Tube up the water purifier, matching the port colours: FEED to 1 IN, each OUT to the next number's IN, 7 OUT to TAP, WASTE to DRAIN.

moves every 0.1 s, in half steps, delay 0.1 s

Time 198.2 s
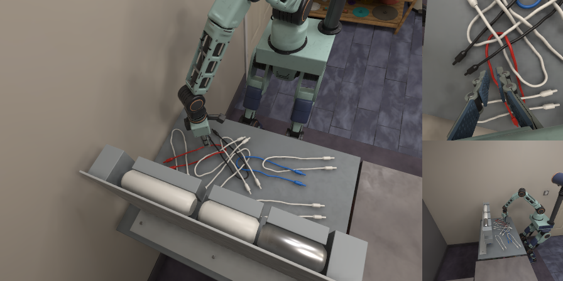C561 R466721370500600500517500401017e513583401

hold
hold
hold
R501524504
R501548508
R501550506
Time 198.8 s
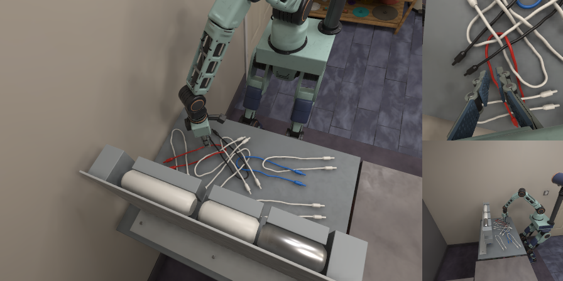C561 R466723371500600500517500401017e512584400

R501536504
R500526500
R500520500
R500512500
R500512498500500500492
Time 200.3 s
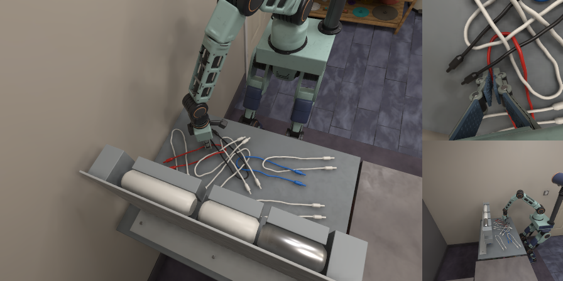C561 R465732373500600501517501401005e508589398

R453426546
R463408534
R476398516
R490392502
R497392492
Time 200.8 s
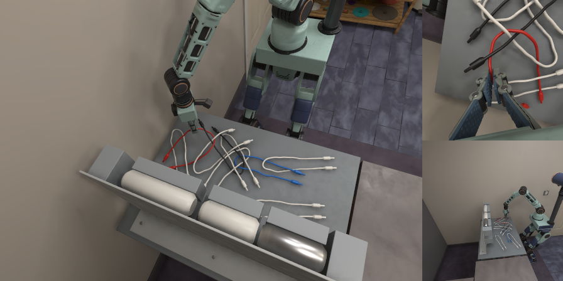C561 R455714382500600500517500401005e510578409

R502390488
R504394485
R504394485500500498500
R504392485
R504392485
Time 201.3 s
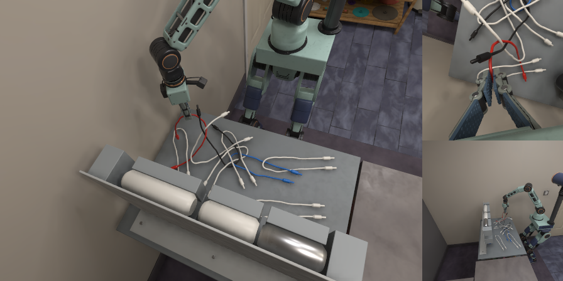C561 R455681379500600500517500401005e521567418

R504394485
R504402485
R502416488
R500434490
R501450492
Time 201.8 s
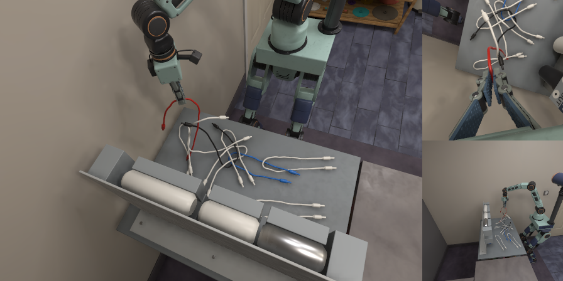C561 R456654375500600500517500401005e527563423

R501476496
hold
hold
hold
hold
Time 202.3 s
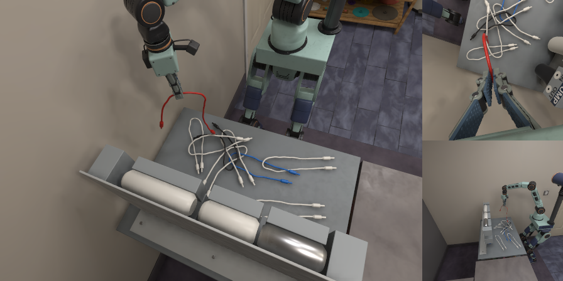C561 R456647374500600500517500401005e528562423

R500502500
hold
hold
hold
hold
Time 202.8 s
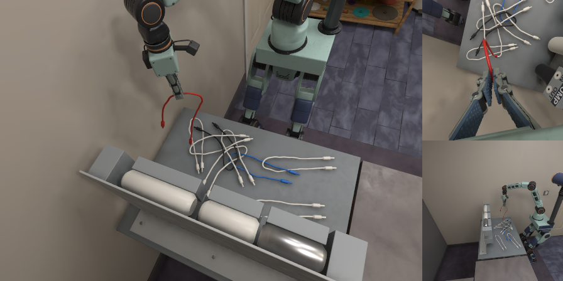C561 R456647374500600500517500401005e528562423

hold
hold
hold
hold
hold
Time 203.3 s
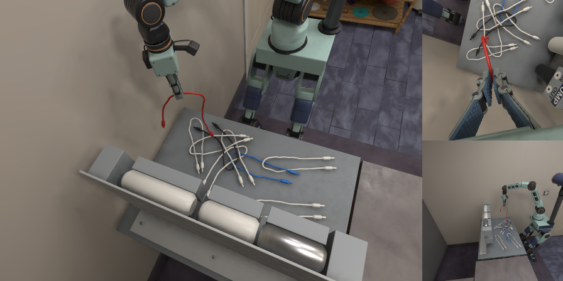C561 R456647374500600500517500401005e528562423

hold
hold
hold
hold
hold
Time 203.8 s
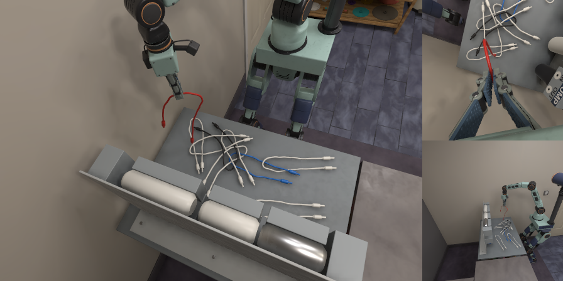C561 R456647374500600500517500401005e528562423

hold
hold
hold
hold
hold
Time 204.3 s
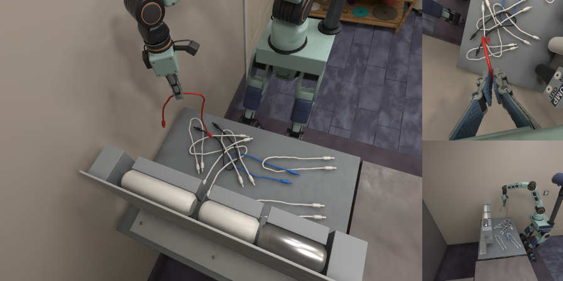C561 R456647374500600500517500401005e528562423

hold
hold
hold
hold
hold
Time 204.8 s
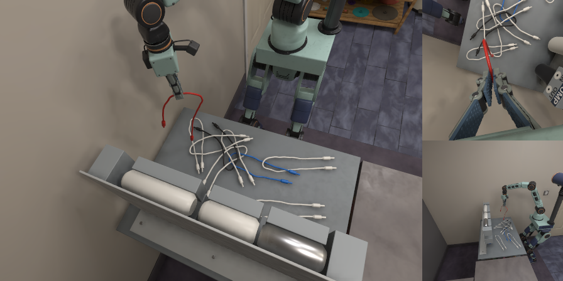C561 R456647374500600500517500401005e528562423

hold
hold
hold
hold
hold
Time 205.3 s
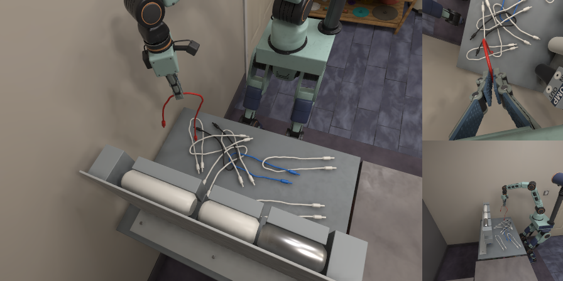C561 R456647374500600500517500401005e528562423

hold
hold
hold
hold
hold
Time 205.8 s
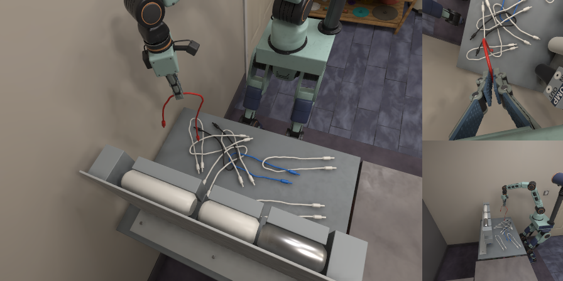C561 R456647374500600500517500401005e528562423

hold
hold
hold
hold
hold
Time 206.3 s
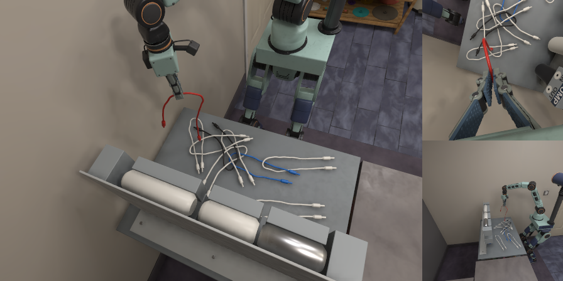C561 R456647374500600500517500401005e528562423

hold
hold
hold
hold
hold
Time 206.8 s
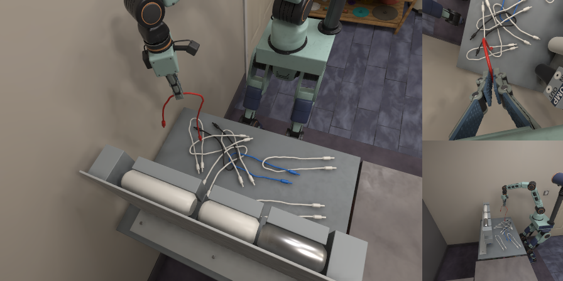C561 R456647374500600500517500401005e528562423

hold
hold
R510508476500506500500
R520514448500512500500
R530522418500520500500
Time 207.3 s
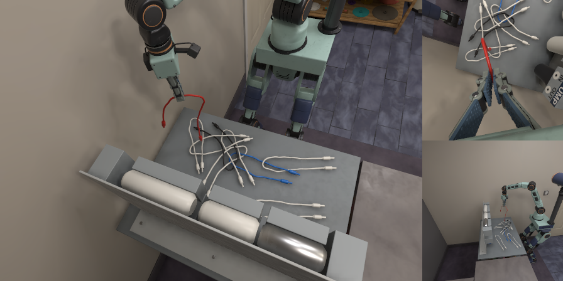C561 R458648371500600500513500401005e528563423

R536524403500528500500
R537526397500534500500
R538528395498536500500
R543530400498534500500
R551532409498532500500
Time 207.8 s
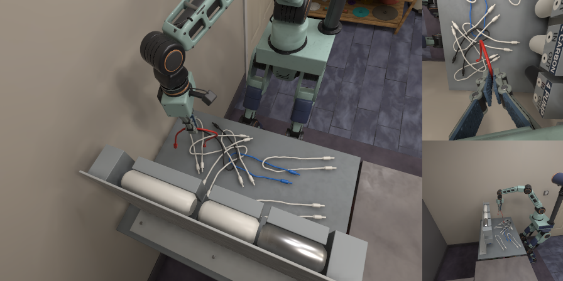C561 R467655344500600500485501401005e527570408

R570542428498530500500
R587552450498524500500
R594560467500512500500
R591566472500504500500
R585574475
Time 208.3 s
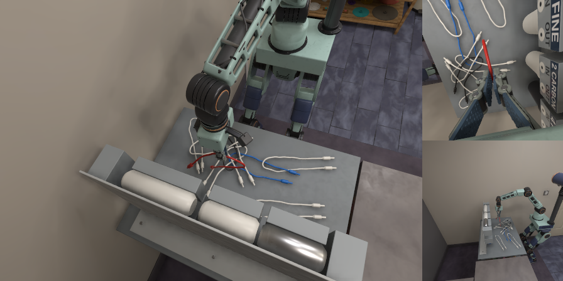C561 R489669328500600500465500406005e535574399

R583580477
R576586478
R570590479
R564594482
R562598482
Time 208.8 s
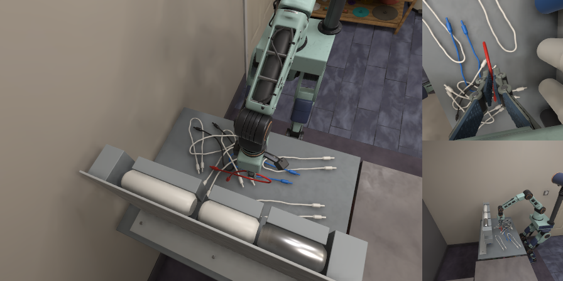C561 R510692322500600500465500406005e543579392

R554602483
R548602486
R543598489
R535586490
R525566492
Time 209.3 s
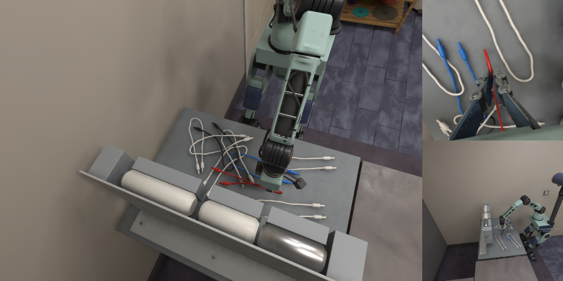C561 R524720318500600501465501406005e548591381

R517548493498500500515
R510524496
hold
hold
hold
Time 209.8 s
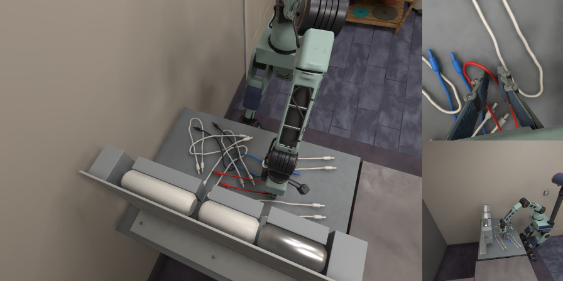C561 R527729317500600500465500406020e549597376

hold
hold
hold
hold
hold
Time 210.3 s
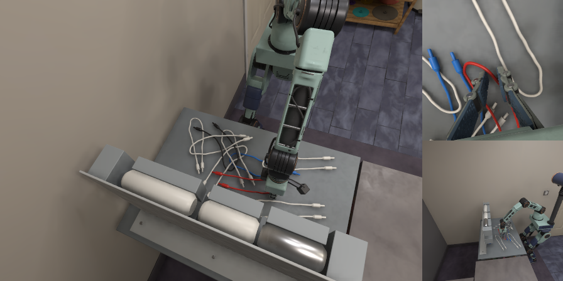C561 R527729317500600500465500406020e549597376

R498498500
hold
R500500500
hold
hold
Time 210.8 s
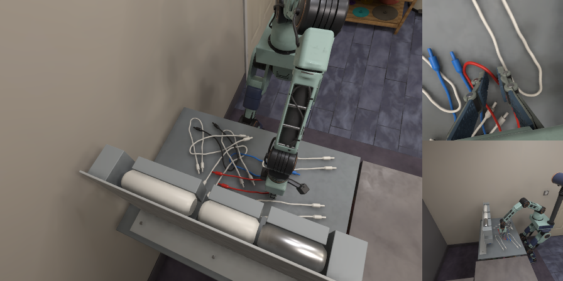C561 R527728317500600500465500406020e549597377

R500470500
R500438500
R500424500
R500430500
R500430500
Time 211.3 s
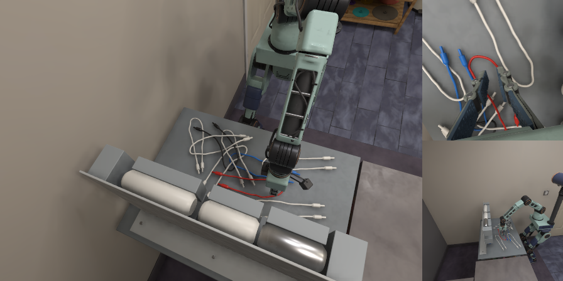C561 R527716317500600499465499406020e550591381

R500434502
R500460500
hold
R500502500
R500500500
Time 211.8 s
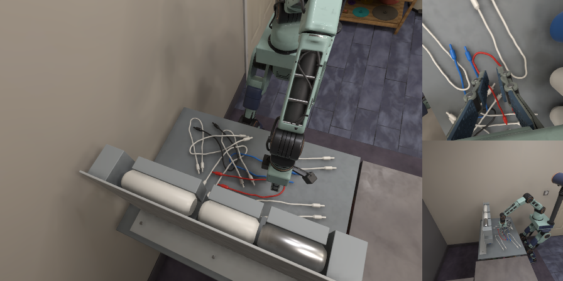C561 R527705317500600500465500406020e551584386

hold
hold
hold
hold
hold
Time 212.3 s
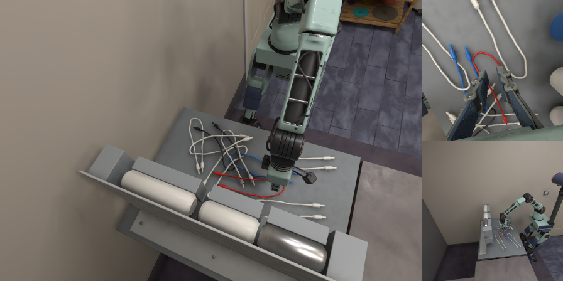C561 R527705317500600500465500406020e551584386

hold
hold
hold
R472498504500500500506
R439498510502500502500
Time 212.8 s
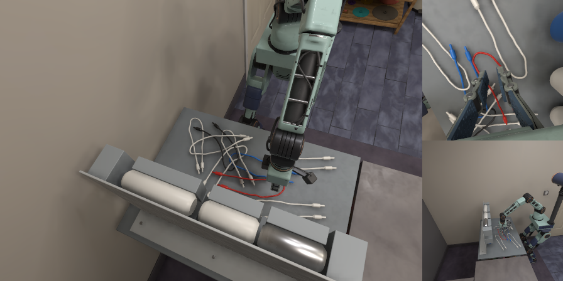C561 R526705317500600500465500406020e551584386

R409502516506500511500
R392506519510502525500
R386512520513502534500
R391522517514502538500
R409542516512502537500
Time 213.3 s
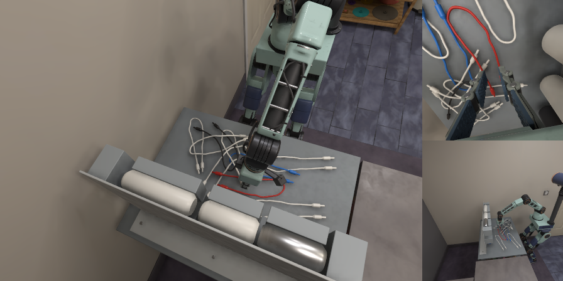C561 R499706322481598508464501407026e548589382

R435558512509500531500
R461560508507500519500
R480550503
R492528503
R500510502498500502500
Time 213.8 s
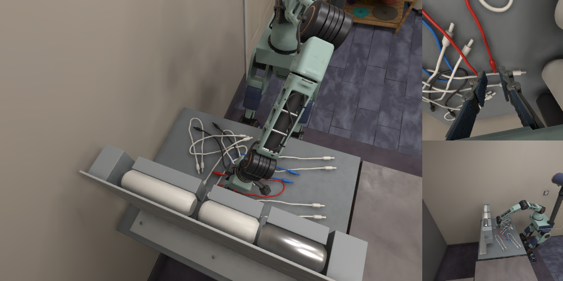C561 R486720325464592515463501407026e551603373

hold
hold
R492524499
R488548500500502500500
R488550502
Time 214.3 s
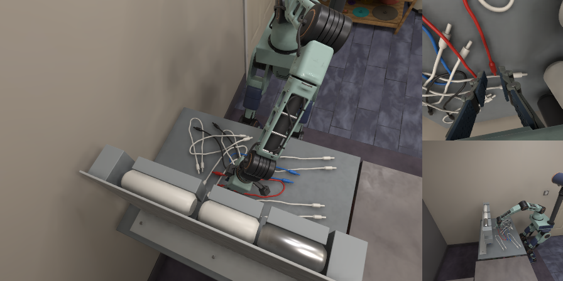C561 R486722325463592514463500407026e551604372

R492534501
R496520501
R498514500
hold
R500504502500500500490
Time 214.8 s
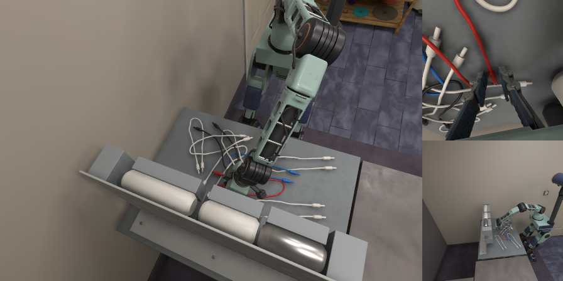C561 R484731325463592515462500407026e550611370

R500504500500500500474
hold
hold
R500502500
hold
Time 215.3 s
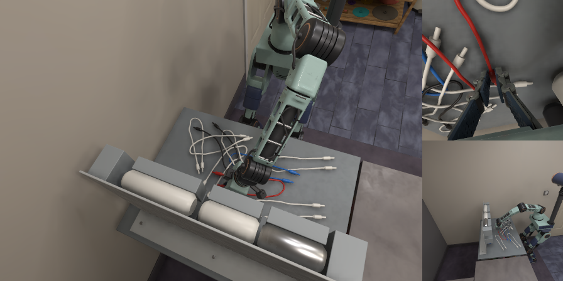C561 R484731325463592515462500407013e550611370

hold
hold
R508474499
R517444495500498500500
R535418490502490498500
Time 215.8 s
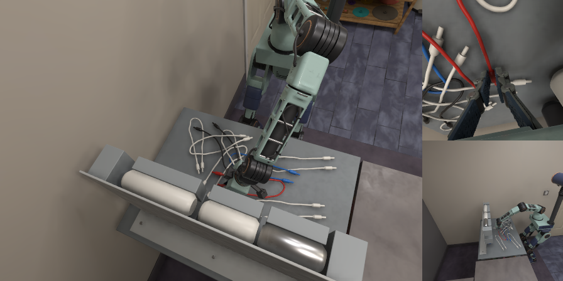C561 R485727325463592514463500407013e550609370

R550410484503482495500
R559420479503468491500
R567432473502456490500
R568446471500452490500
R566454471501450492500
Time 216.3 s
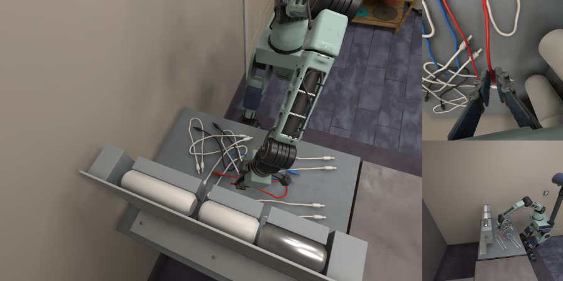C561 R500706319466594505490502401013e556592380

R566458471501448492500
R566462471499448494500
R566464471497448494500
R566464471497448496500
R564464472498448498500
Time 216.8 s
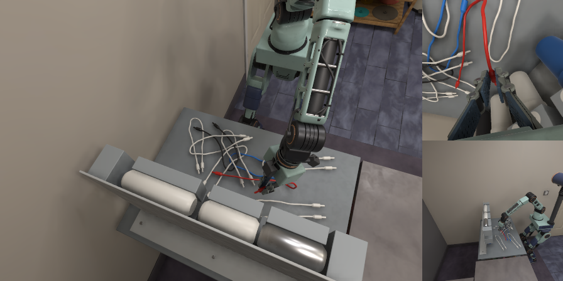C561 R518695311473596489539501408013e557581389

R566464469496448499500
R568464471494448501500
R570462471494448503500
R576458466495450505500
R579458461495454505500
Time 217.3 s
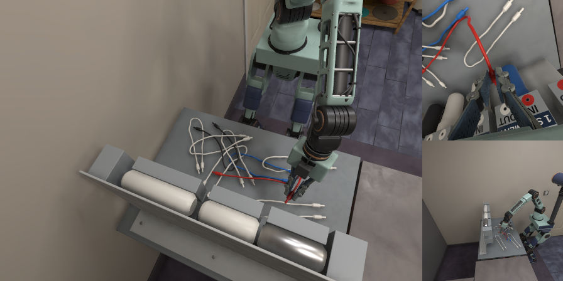C561 R535686304480595475576499435013e557574396

R584462453495464505500
R582468443494476503500
R562492432498488502500
R537514425
R509528438
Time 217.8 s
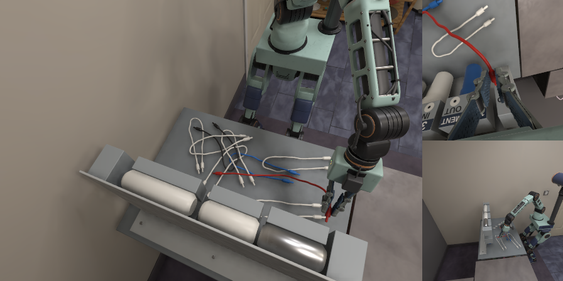C561 R557678288485593467591501460013e562577393

R492528459
R489516481
hold
R500500500
hold
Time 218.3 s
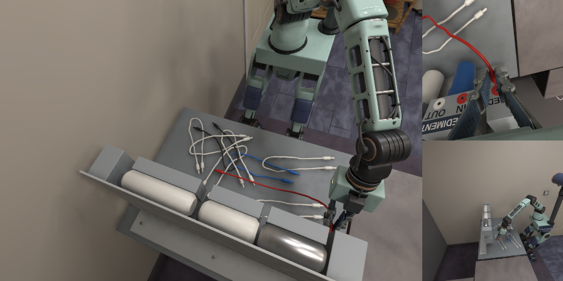C561 R557683280485593466591500459013e562585385

hold
hold
hold
hold
hold
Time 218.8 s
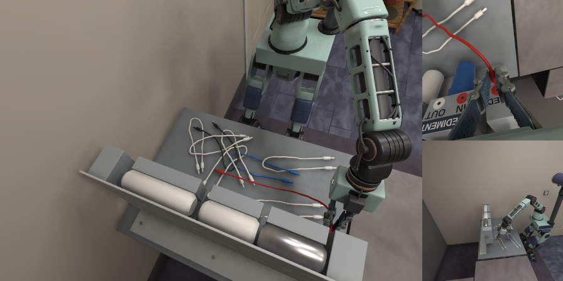C561 R556683280485593466591500459013e562585385

hold
hold
R494500489496498501500
R486500478494498503500
R486500478
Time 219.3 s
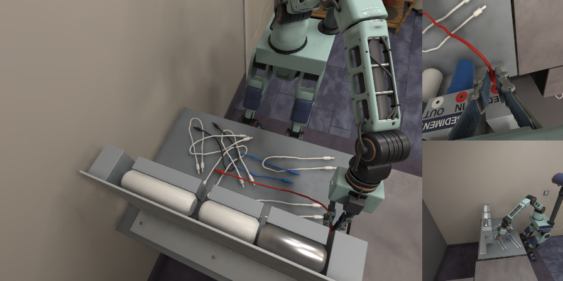C561 R556683279485592465592500460013e562586385

R491500483498500500500
R494500487
R494500489
R496498490
hold
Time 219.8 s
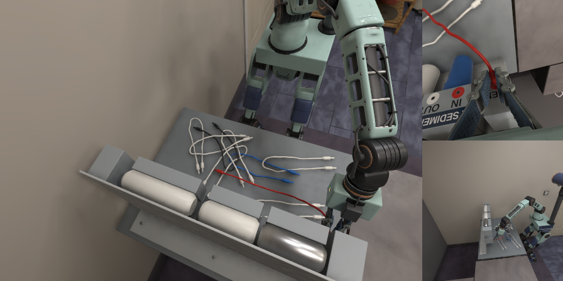C561 R554683275484592464592500460013e561588383

hold
R494498487
R491498479
R488500474
R487498472
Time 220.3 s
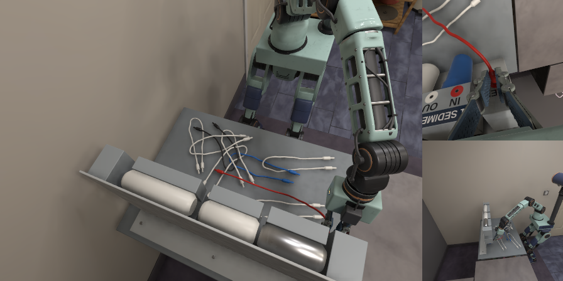C561 R553683274485592465592500460013e560590381

R484500462
R481500456
R482500460
R485500466
R490500477
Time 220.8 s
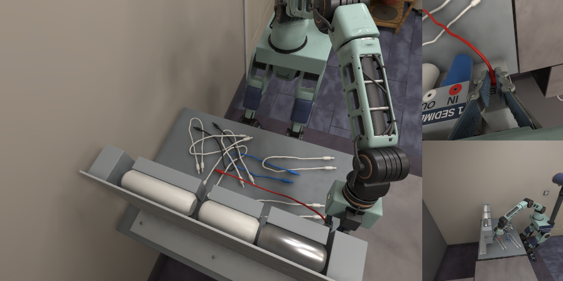C561 R553683272485593468592501460013e559594378

R494500489
R498500498
R501500504
R500500500
R497498496500500500513
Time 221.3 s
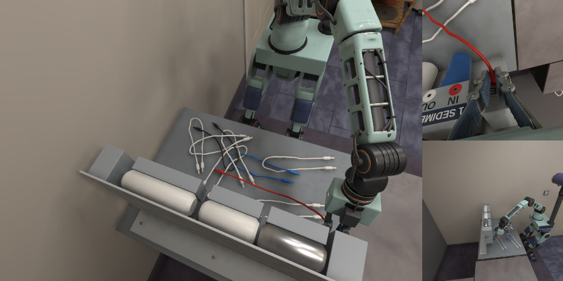C561 R553683272484592464592500460013e560590381

hold
R497500496
hold
hold
hold
R502476514500498500495
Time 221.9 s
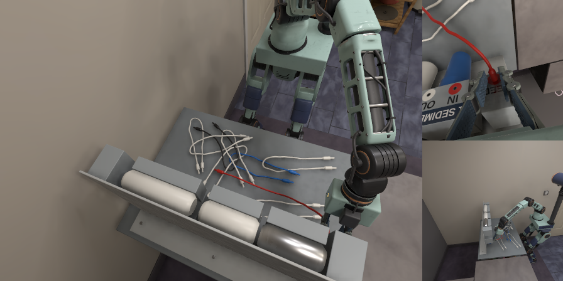C561 R552683272485592464592500460026e560591381

R497456533500502500500
R475462559501514496500
R449484577502526490500
R432504582504536485500
R429516578506540485500
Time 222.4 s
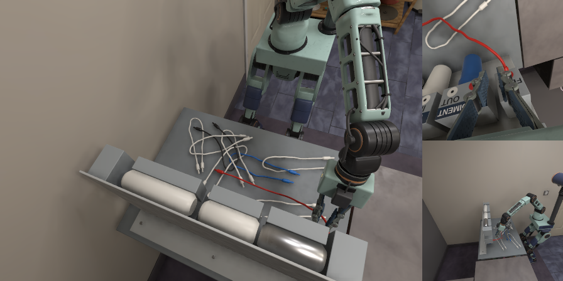C561 R547676283484592465587497452021e558580390

R434524571508544485500
R434526569508546485500
R435526565508546487500
R433528563508548489500
R436528559508550489500
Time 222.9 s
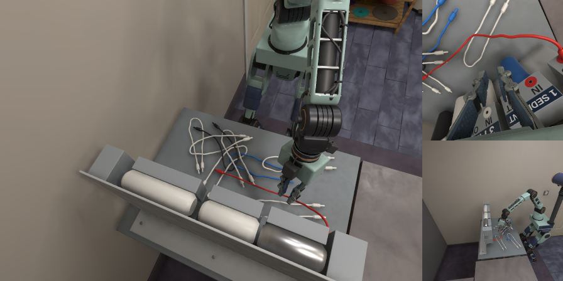C561 R528682303486596476559489420021e552574396

R436526557506550489500
R434528557507548491500
R434528555507548493500
R431530553509548493500
R429530552507548495500
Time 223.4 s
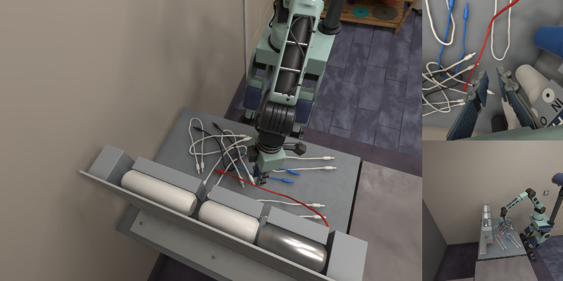C561 R510689319487599489515491402021e547574396

R425532550508548497500
R423536552508548497500
R425544550508544497500
R427554548506542499500
R437564538504532501500
